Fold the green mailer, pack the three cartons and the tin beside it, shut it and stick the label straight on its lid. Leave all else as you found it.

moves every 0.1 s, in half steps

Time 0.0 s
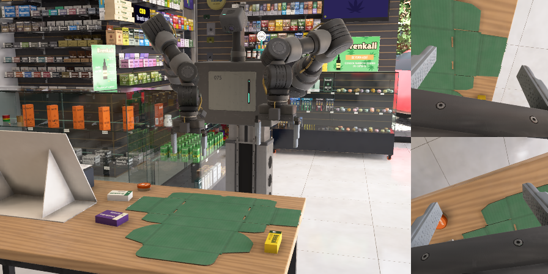C511 R486592658500600500591500459110e456477691 L557573598500600500591500459110e609488629

hold
R500494500 L500494500
R500482500e500482500 L500482500e500482500
R500464500e500464500 L500464500e500464500
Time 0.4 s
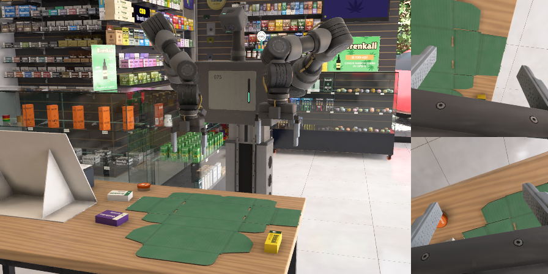C511 R486590658500600500591500459110e456476692 L558571598500600500591500459110e609487629

R499448502e500450500 L499448502e500450500
R500442503e499446504 L499440502e499446502
R502444501e499448504 L499442502e500448503
R500454500e500454500 L500454500e500454500
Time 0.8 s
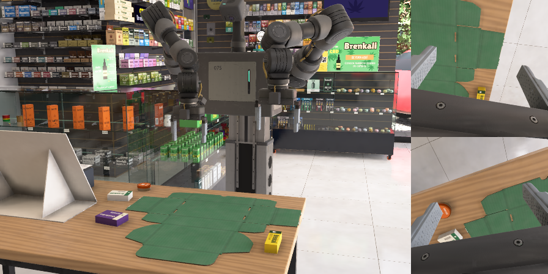C511 R486579658500600500591500459110e456466692 L557559598500600500591500459110e609477630

R500458500e501456498 L500460500e501456498
R500466500e501462493 L500468500e501460496
Re499478494 L500480500
hold
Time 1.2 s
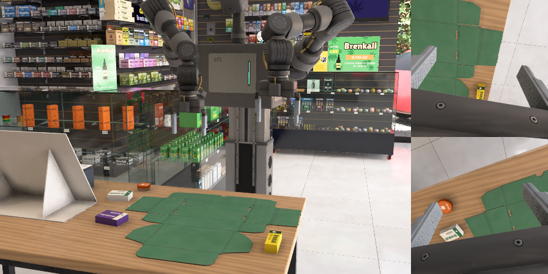C511 R486574658500600500591500459110e456458691 L557554598500600500591500459110e609469629

R500500500
L500498500
hold
hold
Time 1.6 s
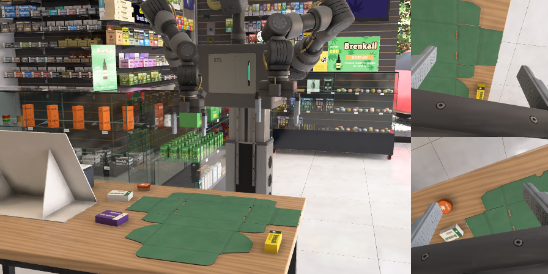C511 R486574658500600500591500459110e456458691 L557554598500600500591500459110e609469629

B502500502
B512500509
R498500499 B526500520
B541501531
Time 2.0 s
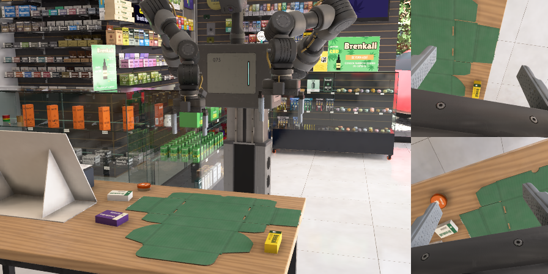C511 R487573651500600499592500462110e456458685 L561553594500600499592500462110e610469626

L500508487 B552502539
R501506488 B558502543
B557502542
R503498502 B552502538
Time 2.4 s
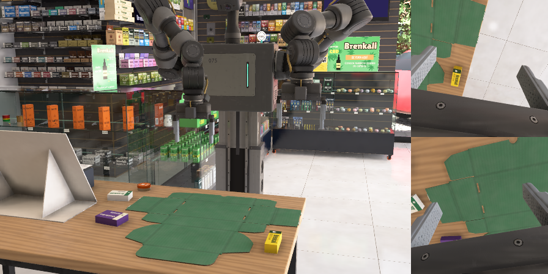C511 R492574620500600500596500474110e457458653 L572555572500600501597500474110e617469613

B543501532
B530501522
R498498506 B514500511
R497496508 L498496506
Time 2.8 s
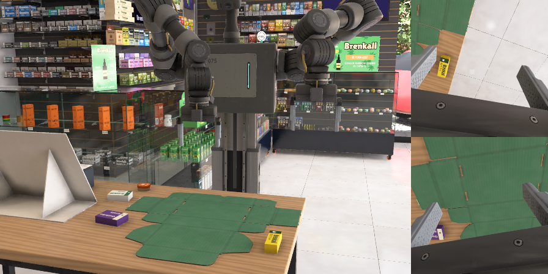C511 R496574607500600501598500479110e459458634 L578555564500600501598500479110e622469607

hold
hold
hold
hold
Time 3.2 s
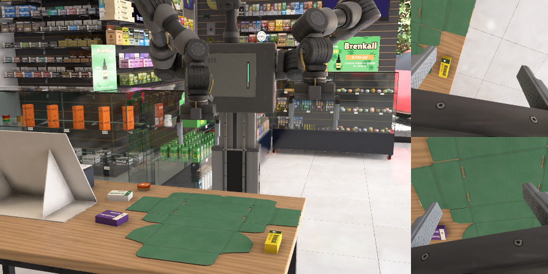C511 R495573609500600500598500479110e459458635 L578554566500600500598500479110e622469607

L501502496
hold
hold
hold
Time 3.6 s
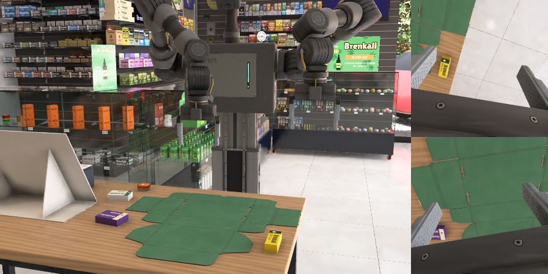C511 R495573608500600500598500479110e459458635 L578554565500600500598500479110e621469606

hold
R485516486502532501460e469530484 L486524492500532500460
R468530476502566501460e445558470 L471544488498566499460
R456538469502584501460e434572467 L459558484498584499460
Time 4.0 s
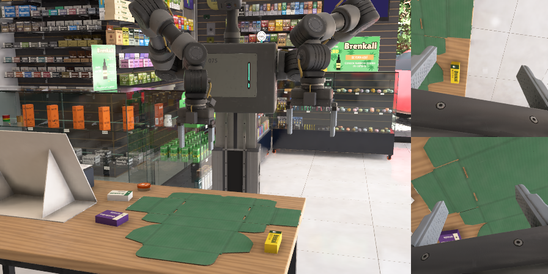C511 R492577606499600501588501453085e454464632 L575559564500600499588500453102e619471605

R452538468502586501460e436574471 L458558483498586496500e460530474
R455538470502586501463e447570477 L459558484498584499460e464538475
R459538471500586503500 L464556485498586499460e466538476
R462536471500584503500 L465556486497586500500e470544477
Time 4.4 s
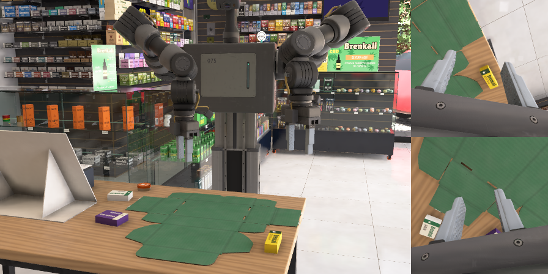C511 R483585599499600502547502412040e443477627 L567571561501600498547498412055e611477600

R462536471502584501500 L463556486497586500500
R459538471502584501500 L461558485497586500500e470546480
R458538470503584500500 L459556484497584500500e466542481
R459538468503584500500 L461556485497584500500e467538484
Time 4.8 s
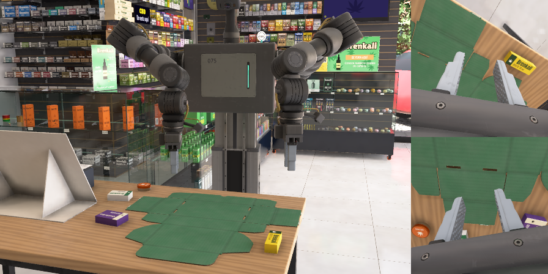C511 R475592593501600504491505401040e437486626 L559583558499600497491497400040e604486596

R460536469502586501500 L461556485497586500500e465540486
R462532471502586501500 L461554485496586502500e467542487
R460530469500586500500 L461552485496586502500e469546488
R459526468501586498500 L461548485496586502500e465542490
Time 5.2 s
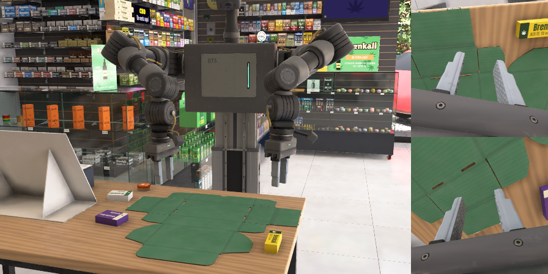C511 R467599587503600505437506423040e432496625 L551593555496600496437495423040e597494593

R459524468501584498500 L461546485499586502500e463542492
R462522468500584497500 L461546488499586502500e459540494
R462524471500586500500 L463546486498586503500e464542495
R467528474501586498500 L467544490498586503500e461540498
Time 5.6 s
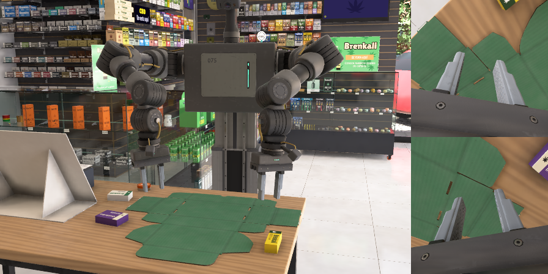C511 R459604581507600502405507471040e427504626 L544602552493600499405493471040e589503592

R473532476500586497500 L472542491498586503500e464544500
R477536480500586497500 L479544494499586502500e464544500
R482536484498580499500 L482540497500582503500e466540501
R489526491500552500500 L491524498499552502500e482524501
